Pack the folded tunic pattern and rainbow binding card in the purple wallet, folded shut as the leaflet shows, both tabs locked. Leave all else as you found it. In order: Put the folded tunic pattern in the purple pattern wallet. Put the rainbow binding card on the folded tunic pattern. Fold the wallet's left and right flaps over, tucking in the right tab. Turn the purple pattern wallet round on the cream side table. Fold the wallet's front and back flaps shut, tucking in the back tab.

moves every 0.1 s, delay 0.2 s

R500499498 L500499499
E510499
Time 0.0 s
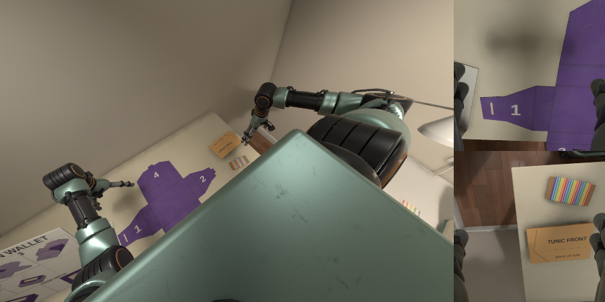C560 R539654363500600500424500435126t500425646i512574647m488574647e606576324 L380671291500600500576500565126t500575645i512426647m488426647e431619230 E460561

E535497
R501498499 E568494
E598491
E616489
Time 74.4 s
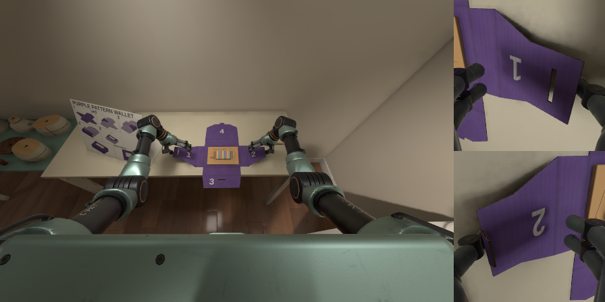C557 R546681369461592499408461498074t500454646i512546647m488545647e567612291 L442676366538592501408538498093t500555645i512445647m488445647e430612287 E500557

R488478498500500513500 L522481500500500487500
R493478499500500511500 L517481500500500489500
R493485499500500509500 L516489499500500491500
R490493499500500508500 L517497499500500493500
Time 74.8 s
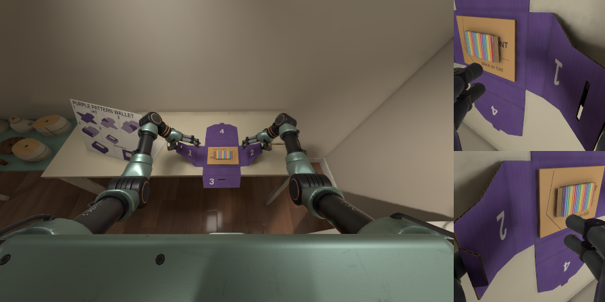C557 R536671369444583499417444498076t500453646i512545647m488545647e567612290 L455667367556583501417556498096t500557645i512444647m488444647e431613287 E500557

R489498499500500506500t500501499 L517503499500500495500
R489499499 L515503499501500496500t500499500
R488496498500500502500 L515498499501500497500
R487493498500500503500t500502500 L514493499500500497500
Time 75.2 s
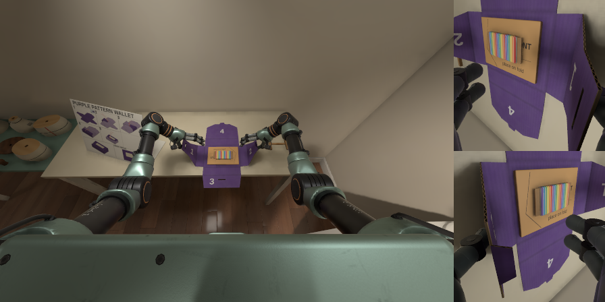C557 R532668369435576499424435499076t500452646i512545647m488545647e568612290 L462665367564577501423564498097t500558645i512444647m488444647e433613287 E500557

R485491498500500503500 L516490499
R482491498500500503500 L518490499500500497500t500498501
R482492498500500505500 L518492499500500495500
R484494499500500506500 L515494499500500494500
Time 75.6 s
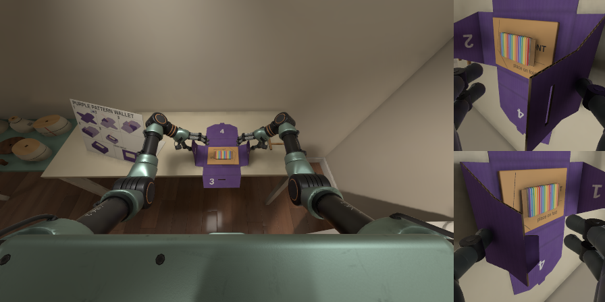C557 R527666368433574499426433499076t500453645i512545647m488545647e566612290 L468664367567574501426567498097t500558645i512444647m488444647e435613287 E500557

R489496499t500502501 L510496499t500498500
hold
hold
hold
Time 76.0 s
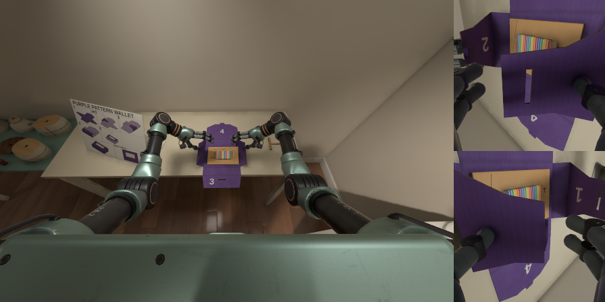C557 R520663368428570498430428499075t500454645i512545647m488545647e563612290 L475661367571570501430571498096t500557646i512444647m488444647e438614287 E500557

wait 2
Rt500500499
R500499498
Rt500499500 Lt500500499
Lt500501500
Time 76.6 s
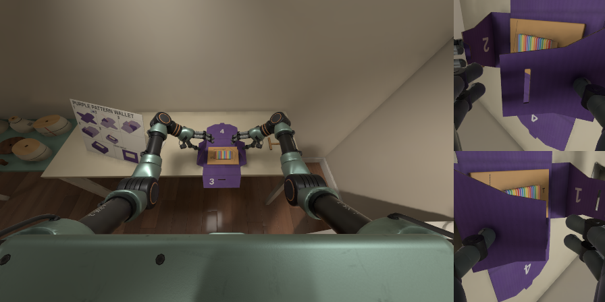C557 R520663368428570498430428499074t500455646i512545647m488545647e563613290 L475661367571570501430571498095t500556646i512444647m488444647e438614287 E500557

hold
hold
hold
R499499499500500503500 L507498499500500495500t500499500
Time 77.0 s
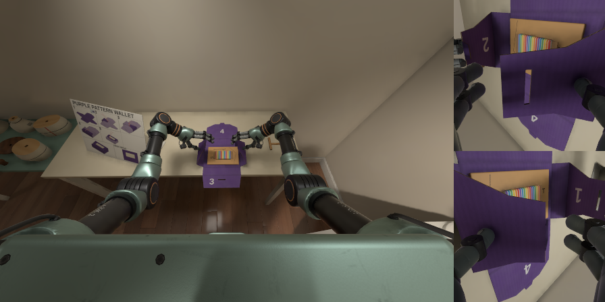C557 R520663368428570498430428499075t500454646i512545647m488545647e563613290 L475661367571570501430571498096t500557645i512444647m488444647e438614287 E500557

R497498499500500505500 L512497499501500491500
R496498499500500507500 L513498499501500489500
R495498499500500508500 L511499499500500489500
R494499499500500508500 L510502499500500489500
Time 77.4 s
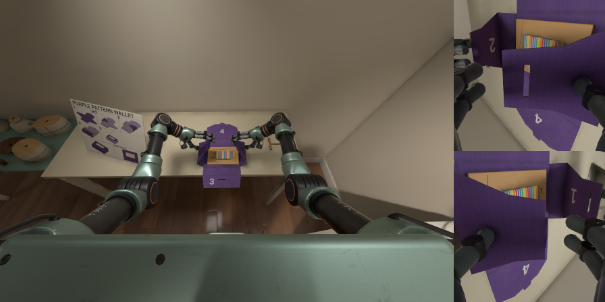C557 R520663368426567498433426499075t500453646i512545647m488545647e564612290 L477661367576565502435576499096t500557645i512444647m488444647e438614287 E500557

R494499499500500508500 L510504499500500490500
R494500499500500508500t500499500 L508506498500500491500
R495501499500500507500 L506506499500499493500
R495501498500500506500 L504506499500499496500
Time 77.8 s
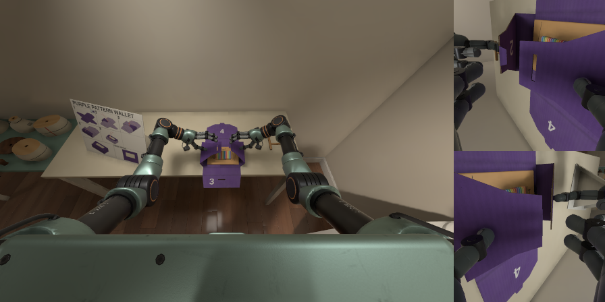C557 R517662368419558498442419499075t500453646i512545647m488545647e565611291 L482661367585553502447585499095t500556645i512444647m488444647e438612289 E500557

R494502498500500506500 L504505498
R494503498500500505500 L502503498
R495503498500500504500 Lt500502501
R497502498
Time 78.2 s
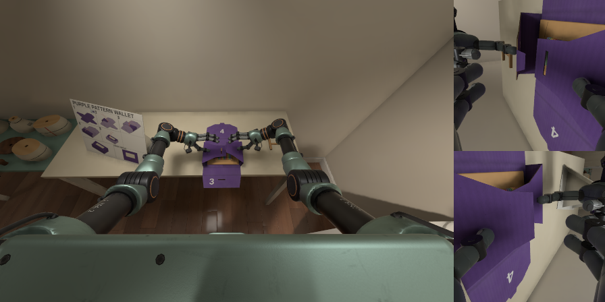C557 R515663368414550498450414499075t500453646i512545647m488545647e565610293 L484664367588547502453588499094t500555645i512444647m488444647e438611290 E500557

R498501499500500501500 Lt500503500
hold
Lt500503499
Lt500503499
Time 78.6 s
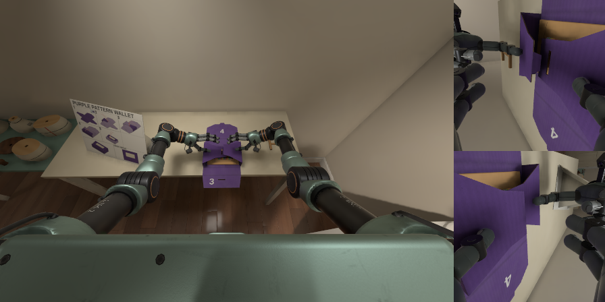C557 R513664368412547498453412499075t500454646i512545647m488545647e565608295 L484664367588547502453588499094t500556646i512444647m488444647e438611290 E500557

R500499498
hold
Rt500499499
hold
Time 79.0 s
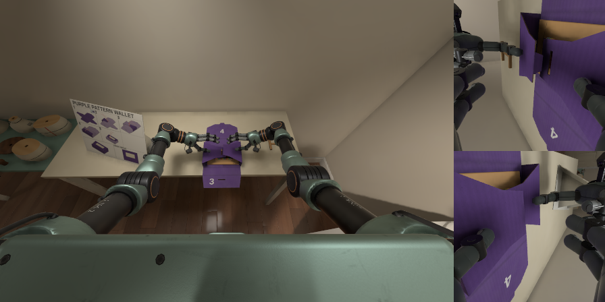C557 R513664368412547498453412499075t500454646i512545647m488545647e564608295 L484664367588547502453588498096t500557646i512444647m488444647e438611290 E500557

R499499498
R498500498t500498500 L501499499
R498501498
R498501499
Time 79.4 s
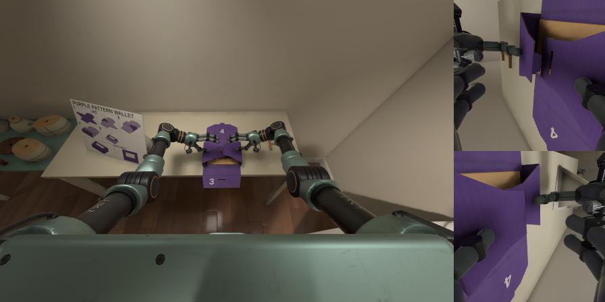C557 R513665368412547498453412499075t500454645i512545647m488545647e564608295 L484664367588547502453588498096t500557646i512444647m488444647e438611290 E500557

R499501499t500498501
R500501499
R500502498
R500503498
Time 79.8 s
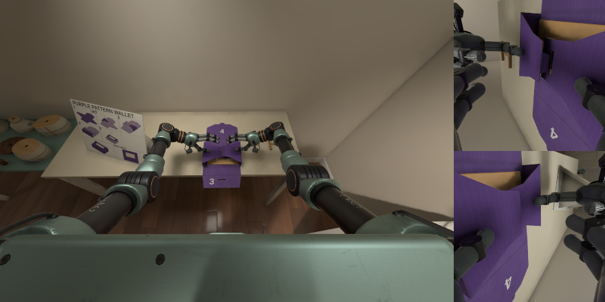C557 R512666368412547498453412499075t500454645i512545647m488545647e564607296 L484665367588547502453588498096t500557645i512444647m488444647e438611291 E500557

Rt500497500 Lt500499500
hold
Rt500496500
hold
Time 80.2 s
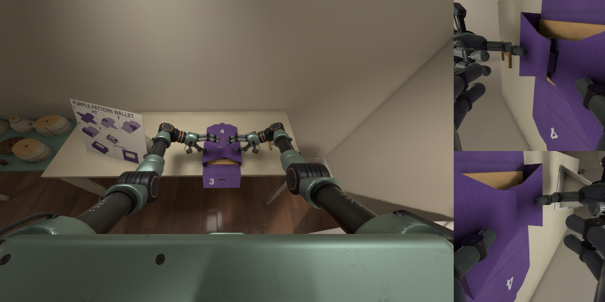C557 R512667368412547498453412499074t500455646i512545647m488545647e564607296 L484665367588547502453588498097t500558645i512444647m488444647e438611291 E500557

hold
R499501498t500495500 L501499499
L502499499
R499501498
hold
R500500498t500494500
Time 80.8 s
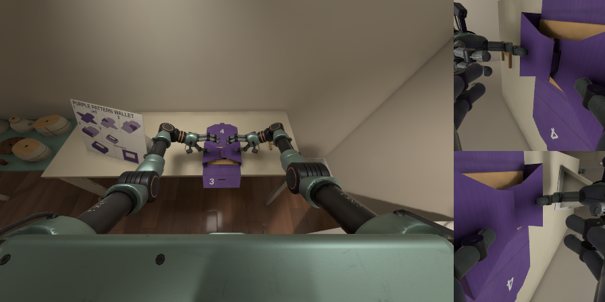C557 R512667368412547498453412499074t500455646i512545647m488545647e564606297 L485665367588547502453588498096t500557645i512444647m488444647e439611291 E500557

hold
hold
R499501498t500493499 L501499499
R499502498 L502499499
hold
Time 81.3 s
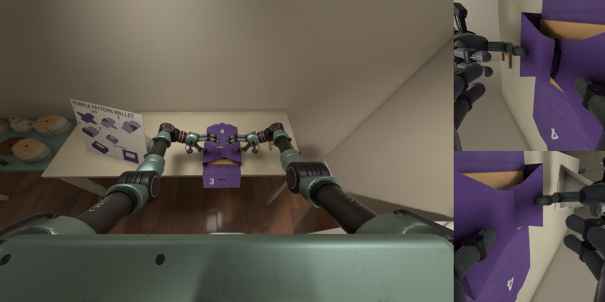C557 R512667368412547498453412499074t500455646i512545647m488545647e564606297 L485665368588547502453588498096t500557645i512444647m488444647e439611291 E500557

Rt500491500
hold
Rt500490500
Rt500490500
R500499498t500489500
R500496498
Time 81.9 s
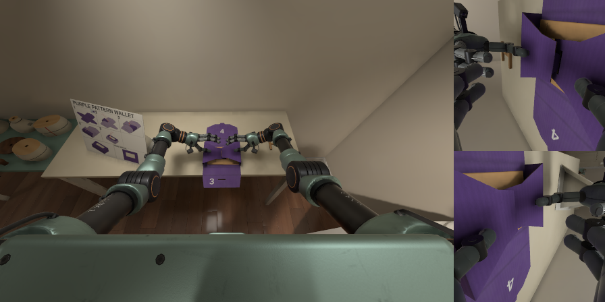C556 R512667369412547498453412499073t500456645i512545647m488545647e564606298 L485665368588547502453588498096t500557645i512444647m488444647e439611291 E500557

R500495498
R500495498
R500495498
R500496498t500496500
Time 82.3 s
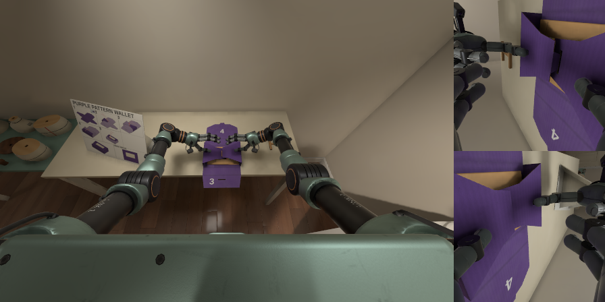C557 R512666368412547498453412499079t500450645i512545647m488545647e564607296 L485665368588547502453588498096t500557645i512444647m488444647e439611291 E500557

R500497498t500498500 L500498498
Rt500499500
Rt500501500
Rt500502500
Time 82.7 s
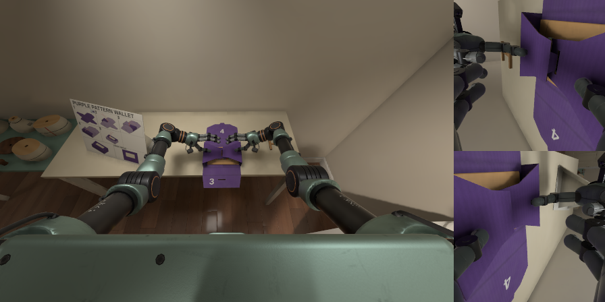C557 R512665368412547498453412499081t500447645i512545647m488545647e564608295 L485664367588547502453588498096t500557645i512444647m488444647e439611291 E500557

Rt500503500
Rt500502500
Rt500502500
hold
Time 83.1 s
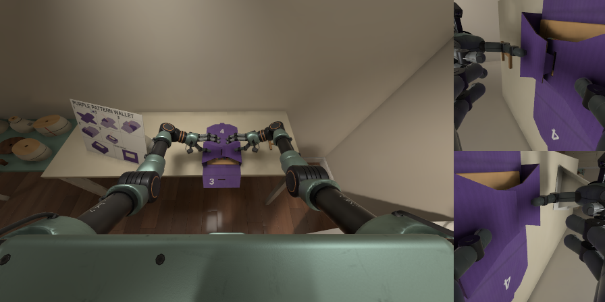C557 R512665368412547498453412499077t500451645i512545647m488545647e564608295 L485665367588547502453588498096t500557645i512444647m488444647e439611290 E500557

Rt500501500
Rt500501500
hold
hold
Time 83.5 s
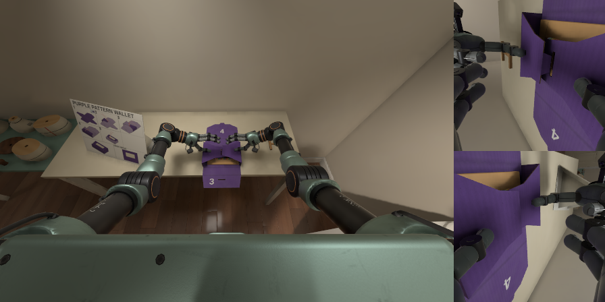C557 R512665368412547498453412499075t500453645i512545647m488545647e564608295 L485664367588547502453588498096t500557645i512444647m488444647e439611290 E500557

hold
L501499498
L502499498
L503499499
L503499499
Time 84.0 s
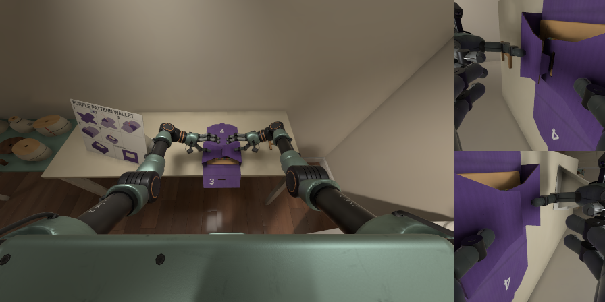C557 R512665368412547498453412499075t500454645i512545647m488545647e564608295 L485664367588547502453588498096t500557645i512444647m488444647e439611290 E500557

hold
hold
hold
hold
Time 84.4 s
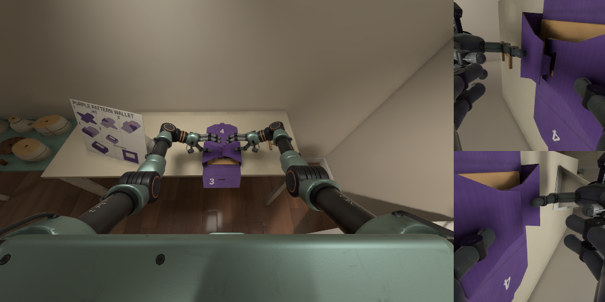C557 R512665368412547498453412499074t500454645i512545647m488545647e564608295 L486665367588547502453588498096t500557645i512444647m488444647e439611290 E500557

hold
R499499498 L500498498
hold
R499500498 Lt500501501
R499502499
R499502499t500499501
R500502499 Lt500501500
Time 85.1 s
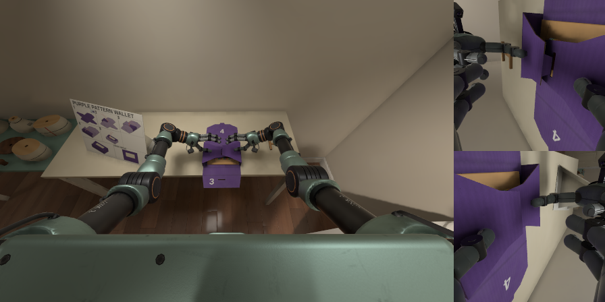C557 R511665368412547498453412499074t500454645i512545647m488545647e564608295 L486664367588547502453588498096t500557646i512444647m488444647e439611290 E500557

R500502498
Rt500498500 Lt500501499
hold
hold
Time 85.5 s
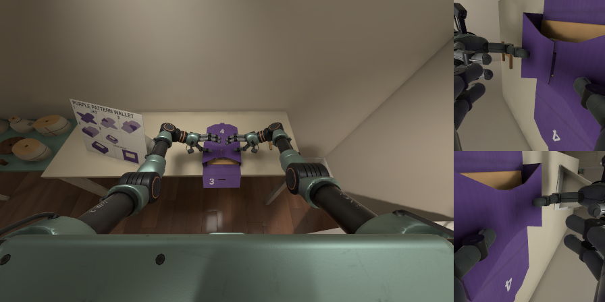C557 R511667368412547498453412499073t500455646i512545647m488545647e563606297 L486664367588547502453588498096t500557646i512444647m488444647e439611290 E500557

R500495498t500496499 L501495499t500492500i500508500m500508500
R501492497 L500491500501500501500t500497500i500502500m500502500
R503493494500500496500 L496494501504500505500t500488500i500508500m500508500
R507496491501500492500t500501500 L491499503506499510500t500478499i500516500m500516500
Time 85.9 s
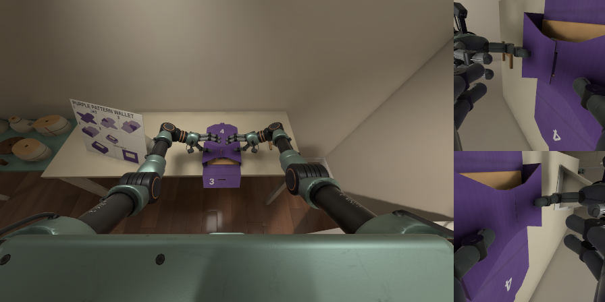C557 R511666368412547498453412499075t500453646i512545647m488545647e564607296 L486663367588547502453588498089t500554646i512448647m488448647e439611290 E500557

R508498489501500491500 L489501505507499513500t500499500i500504500m500504500
R508498489500500491500 L489502505507499513500t500505500i500501500m500501500
R508499489500500491500 L489503506507498513500i500499500m500499500
R508499490500500490500 L489503506508498513500t500492499i500509499m500509499
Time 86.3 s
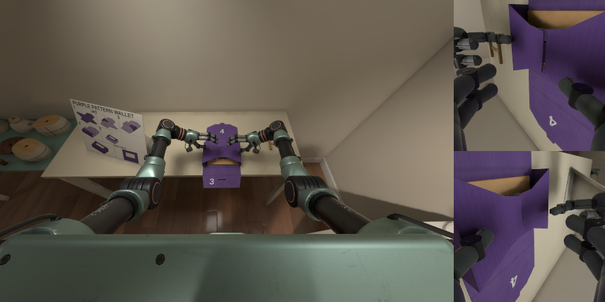C557 R514665365417556498444417499076t500453645i512545647m488545647e563613289 L482664370580559508440580505069t500543646i512457647m488457647e439614287 E500557

R508499490500500490500 L490502505508499513500t500499500i500499500m500499500
R508500491500500491500 L490503504507499512500
R510508493 L489510502504499508500t500504500
R510516497500500498500 L489517500
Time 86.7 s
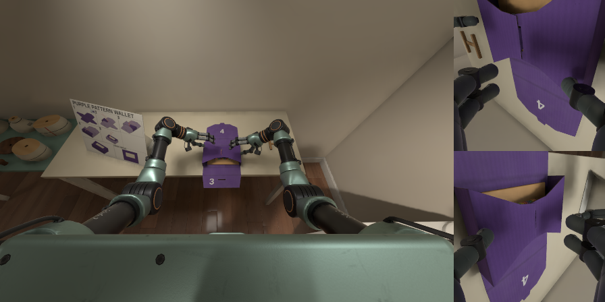C557 R518665361426568499432426499075t500453645i512545647m488545647e562617283 L477665372567572516426566512068t500544646i512458647m488458647e441616284 E500557

R506521499 L494521500
R499520500 L501521500
R494513499 L507513499
R491505498 L509505498
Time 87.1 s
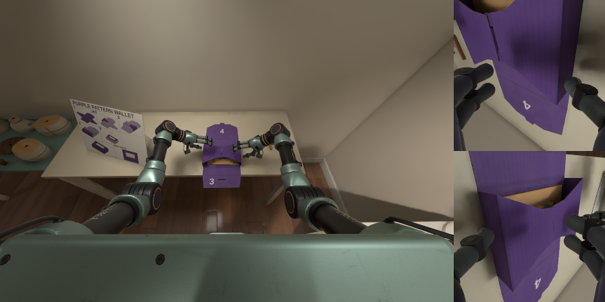C557 R521673360429570498430429499075t500453645i512545647m488545647e563618282 L474673373564575518423563513075t500547646i512455647m488455647e440616283 E500557

R493501498 L507500498
R496500500 L505499497499500500500
R500499507502498498500 L503499492495500499500
R503499514504496497500 L502499485491500497500t500498500
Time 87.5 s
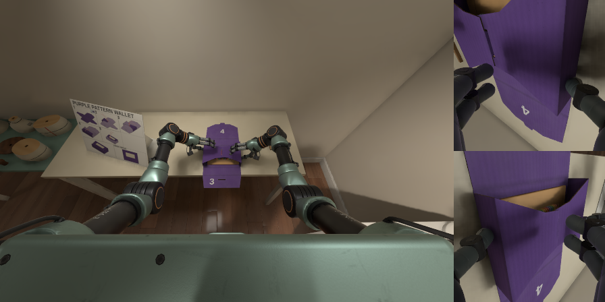C557 R518675360429570498430429499076t500453645i512545647m488545647e562618283 L477676373563575518423562513076t500548645i512455647m488455647e442616284 E500557

R503499518508495496500 L501498481489500496500
R503499518511496496500 L502498480489501495500t500497501
R501499516512496497500t500503500 L504498479490501495500t500496501
R500499516511495499500 L506498478491500495500
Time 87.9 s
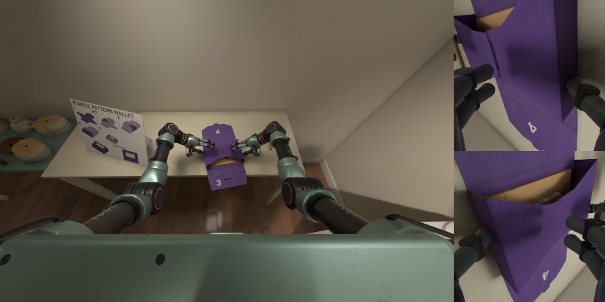C557 R520676366433574500427433490077t500452645i512545647m488545647e562614288 L477676367566575509425566505077t500549645i512455647m488455647e441616283 E500557

R498499516511495499500 L508498478495500494500t500496500
R497499516511496499500t500504501 L510498478498500494500
R495499516511496499500 L511498478500500495500
R493499515510496499500t500505501 L513498479500500495500t500496500
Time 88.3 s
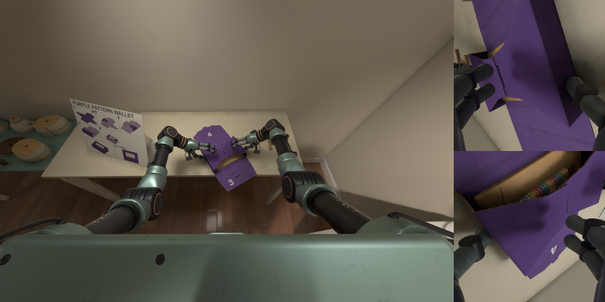C557 R520676374434575508426438474077t500451645i512545647m488545647e561611292 L479675359571570502430571498076t500548646i512455647m488455647e441619280 E500557

R492499514509496500500t500505500 L515498479500501494500
R491499513508496500500 L516498481500501495500
R489500512509497500500t500505500 L518498482501500495500
R489500510510497500500 L518498484501500495500
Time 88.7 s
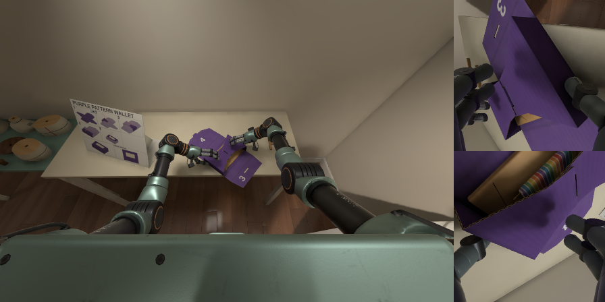C557 R518677381434574514427443462076t500452646i512545647m488545647e560606297 L485675350576565502435576498075t500547646i512455647m488455647e442623271 E500557

R492499504507498500500t500505500 L512498490t500497500
R496498500 L506498496t500497500
Lt500497499
R499498498500500500500
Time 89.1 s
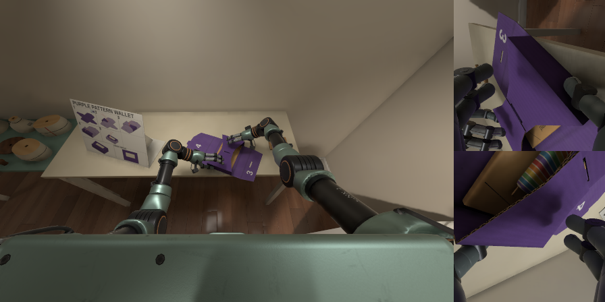C557 R514677385434573520429448453075t500453646i512545647m488545647e558602301 L490675345578562502438578498074t500546646i512455647m488455647e445626265 E500557

Rt500504499
Lt500499500
R499498499501500500500t500501500i500492492m500492492 L500497498t500494493i500507492m500507492
R500499502503500501500t500502500i500497498m500497498 L499497495i500510488m500510488
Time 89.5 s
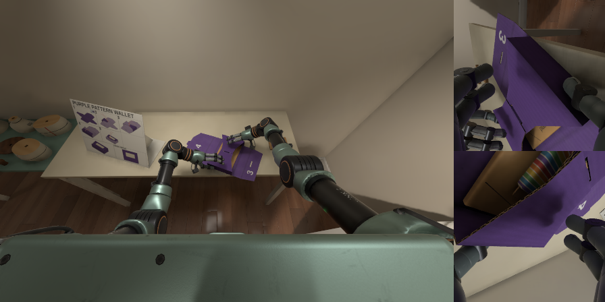C557 R514677385434573520428448453074t500454645i512545647m488545647e558602300 L490675345578562502438578498073t500545645i512455647m488455647e445626264 E500557

R501494503t500507500i500498502m500498502 L498494493t500495493i500505493m500505493
R503485499500500500500t500513496i500495502m500495502 L498487494t500497495i500503495m500503495
R501477494498500500500t500515495i500490499m500490499 L500479498t500498496
R500475492497500500500t500498496i500498493m500498493 L500476499t500498498i500499500m500499500
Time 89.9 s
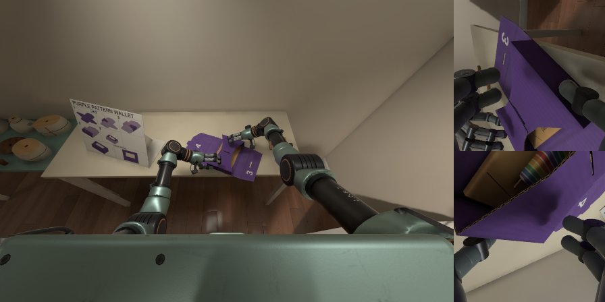C557 R515676387434572522429449452066t500459645i512542645m488542645e559601301 L490673343579562502438579498058t500539638i512464637m488464637e445627263 E500557

R504477490495501498500t500489502i500501493m500501493 L494479502500500503500t500497503i500503499m500503499
R516485487492505493500i500502493m500502493 L477486511500501510500t500500501i500500499m500500499
R526492484490508489500t500500499i500502501m500502501 L463493519500501517500t500499500i500502499m500502499
R529497483490509487500t500509496i500498502m500498502 L458498522500500519500t500502498i500499499m500499499
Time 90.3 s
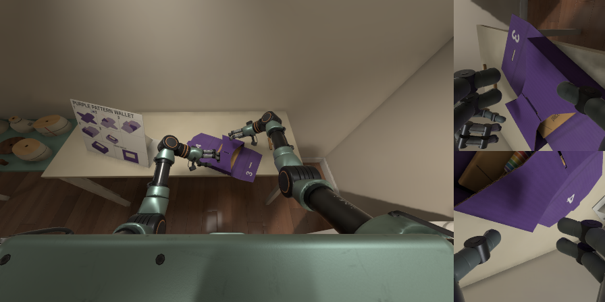C557 R516667384436575519427448456060t500459643i512536639m488536639e558608295 L488665344576565502436576498053t500536636i512465636m488465636e444627262 E500557

R530500483490509487500t500503495i500499497m500499497 L457501522500500520500t500501498
R529504484489509487500t500502492 L458505520499501519500
R529508484489509487500t500501498i500499499m500499499 L459508520500500519500
R529512483489510487500t500499499i500501499m500501499 L459513521500500520500
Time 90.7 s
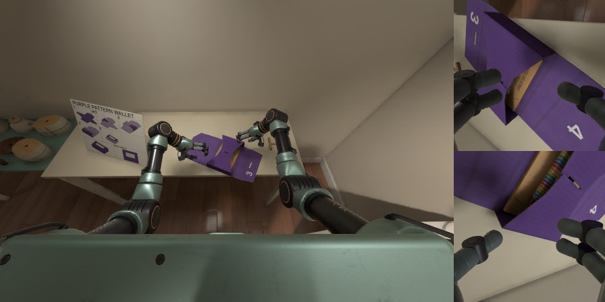C557 R529667377454587514413458474055t500463639i512535637m488535637e559613289 L469665353556583501417556499054t500537634i512465635m488465635e439623271 E500557

R529516483490509487500t500500499i500500499m500500499 L460517521500500520500
R529519484490509487500t500503500i500497498m500497498 L459520520500501520500
R525518486491508489500t500500498i500500499m500500499 L465519517500501517500
R513509492495504494500t500500498i500501500m500501500 L482510509501500509500
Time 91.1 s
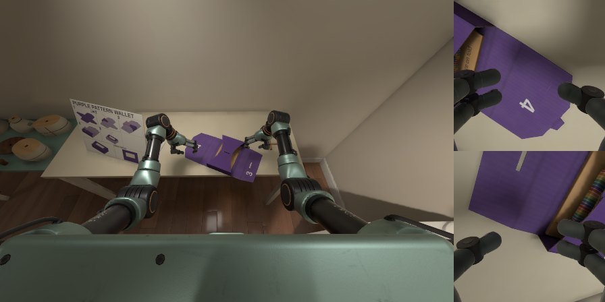C557 R542673370473596505404473492054t500464636i512535635m488535635e560615287 L451672362530595500405530499055t500537634i512465635m488465635e437617281 E500557

Rt500499498 L495502502
hold
hold
hold
